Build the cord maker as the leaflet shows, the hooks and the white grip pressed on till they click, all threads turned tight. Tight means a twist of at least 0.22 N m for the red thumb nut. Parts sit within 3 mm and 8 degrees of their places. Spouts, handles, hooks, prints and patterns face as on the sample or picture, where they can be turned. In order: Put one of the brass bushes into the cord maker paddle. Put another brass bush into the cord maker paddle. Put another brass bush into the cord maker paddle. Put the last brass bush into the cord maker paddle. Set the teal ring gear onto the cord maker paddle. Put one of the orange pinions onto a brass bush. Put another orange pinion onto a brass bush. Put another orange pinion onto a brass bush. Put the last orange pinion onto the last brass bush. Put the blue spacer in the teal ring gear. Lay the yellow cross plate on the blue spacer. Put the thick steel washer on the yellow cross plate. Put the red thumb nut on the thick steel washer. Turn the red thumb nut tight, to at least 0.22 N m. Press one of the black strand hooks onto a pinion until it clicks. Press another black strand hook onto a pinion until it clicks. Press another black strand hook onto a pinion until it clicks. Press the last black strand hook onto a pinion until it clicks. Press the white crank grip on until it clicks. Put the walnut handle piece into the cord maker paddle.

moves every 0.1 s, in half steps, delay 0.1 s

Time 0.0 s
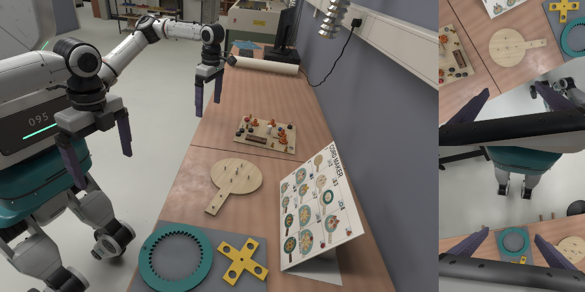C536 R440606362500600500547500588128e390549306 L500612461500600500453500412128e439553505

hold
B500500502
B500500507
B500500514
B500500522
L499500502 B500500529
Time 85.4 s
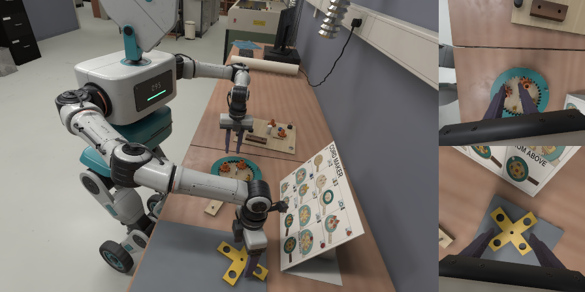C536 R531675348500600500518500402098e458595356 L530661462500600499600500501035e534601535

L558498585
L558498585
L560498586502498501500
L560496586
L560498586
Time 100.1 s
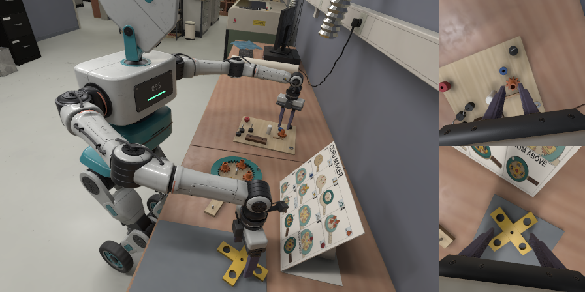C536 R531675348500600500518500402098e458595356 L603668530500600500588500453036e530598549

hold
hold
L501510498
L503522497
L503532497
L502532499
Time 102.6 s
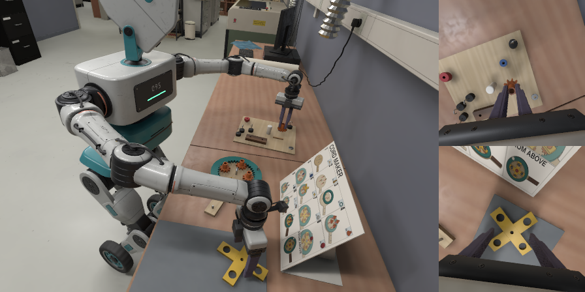C536 R531675348500600500518500402098e458595356 L598664523501600500589499455019e529597552

L434490412499496502500
L430496411499496502500
L430496411498496501500
L430496411498496501500
L430498411499496502500e512496476
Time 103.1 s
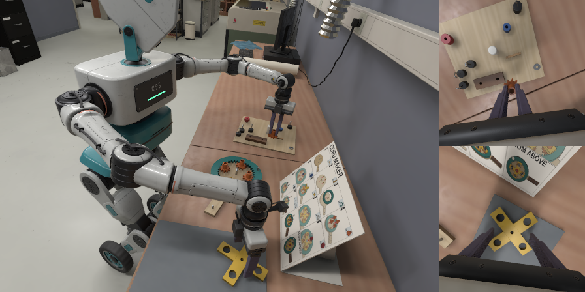C536 R531675348500600500518500402098e458595356 L580661500501600500591499458019e527597554

L431498410499496502500
L433496410499496502500
L432496412499496502500
L432496412500494500500
L430496411
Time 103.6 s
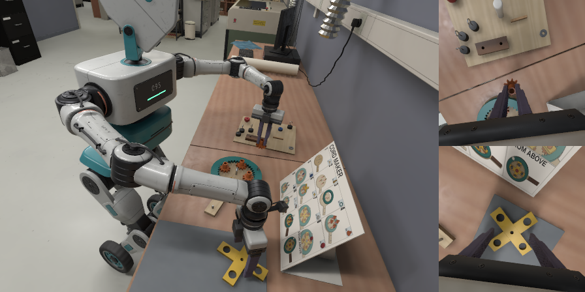C536 R531675348500600500518500402098e458595356 L561660475500600501593500462019e531597545

L431496410498496501500
L433496410498496501500
L432496412500496500500
L432494412500496500500
L432496412498496499500e506494423
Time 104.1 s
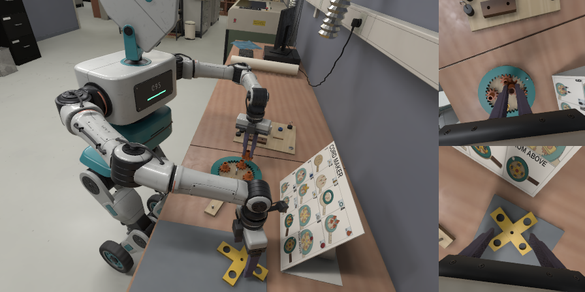C536 R531675348500600500518500402098e458595356 L544659454500600501594500465019e536598528

L437502417498496501500
L443510427499496502500
L460528448
L478544472
L490542489
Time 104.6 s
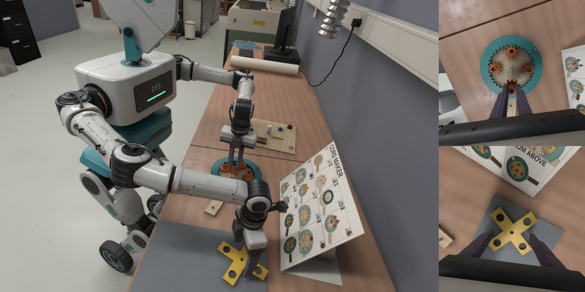C536 R531675348500600500518500402098e458595356 L529661433500600501595500469019e536599508

L499528498
L501516498
L502508501
hold
hold
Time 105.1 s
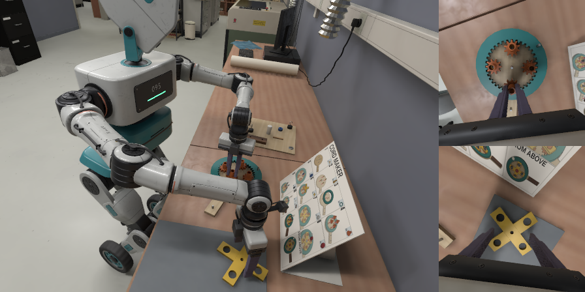C536 R531675348500600500518500402098e458595356 L527668432500600500595500469019e535602507

hold
L500500500
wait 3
L498502501
L498506501500496500500
L499508502500486500500
L500508500500472500500
L500506500500454500500
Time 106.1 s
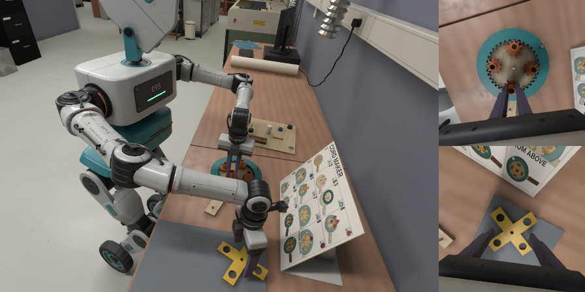C536 R531675348500600500518500402098e458595356 L527670432500600500597500476019e535603507

L500504500500442500500
L500504500500436500500
L500504500501438498500
L500502500501462498500
L500500500500486500500
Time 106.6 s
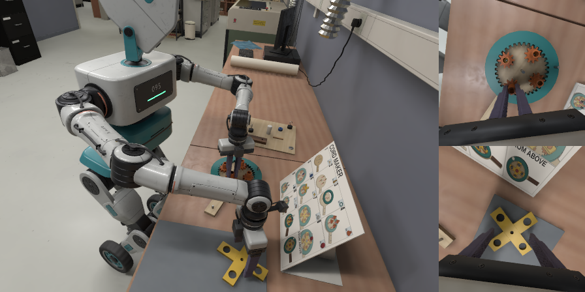C536 R531675348500600500518500402098e458595356 L527671432500600500596500528019e535605507

hold
hold
L500504500500502500500
L500510500
L500514500
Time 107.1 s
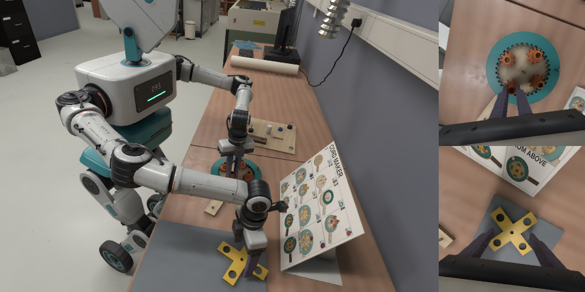C536 R531675348500600500518500402098e458595356 L527672432500600500595500530019e535605507

L501512498
L501508498
hold
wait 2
L500502500
L500506500
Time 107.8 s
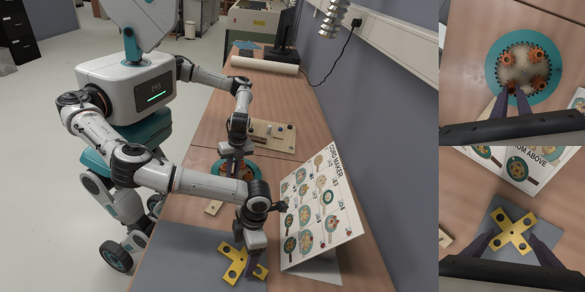C536 R531675348500600500518500402098e458595356 L527674432500600500596500530019e535606507

L500508500
L500504500500500500510
L499502502
hold
L500500500
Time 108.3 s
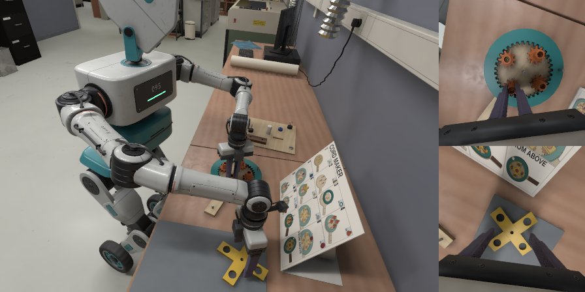C536 R531675348500600500518500402098e458595356 L527675432500600500596500530021e534607507

hold
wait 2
L500494500
L500486500
L500476500
L501466502500500500511
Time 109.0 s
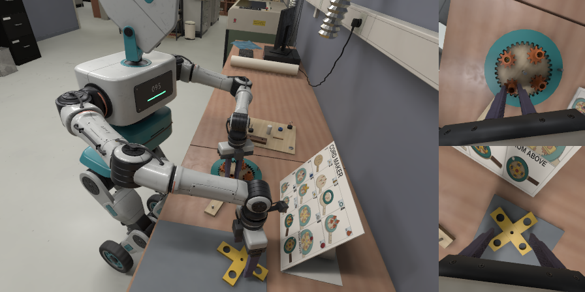C536 R531675348500600500518500402098e458595356 L527674432500600500596500530029e535606507

L508452510
L518446525
L534462550
L549484573
L558498585
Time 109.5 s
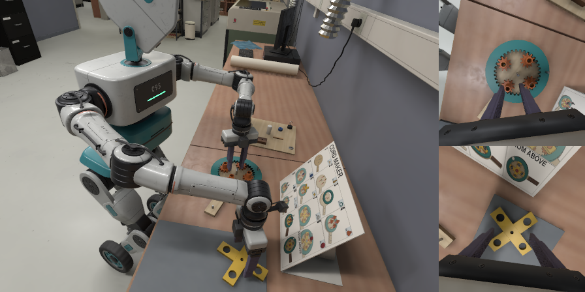C536 R531675348500600500518500402098e458595356 L531662438500600500596500530040e536601513

L561502590
L561502590
L561502590
L561502590
L561502590
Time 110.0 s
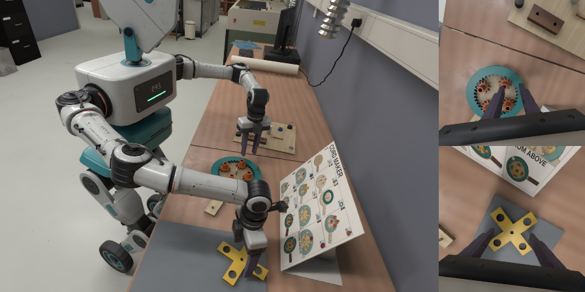C536 R531675348500600500518500402098e458595356 L548662462500600500596500530040e534600536

L563502591
L563502591
L562502588e479486548
L562502588e478490544
L563502591e480492538
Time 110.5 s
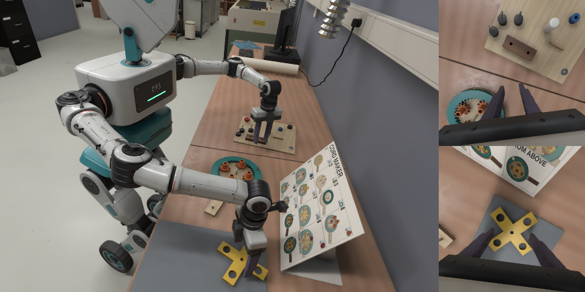C536 R531675348500600500518500402098e458595356 L563663484500600500596500530040e528598552

L561504590e481494532
L561502590e486500523
L562500588e490498516
L561502590
L563502591
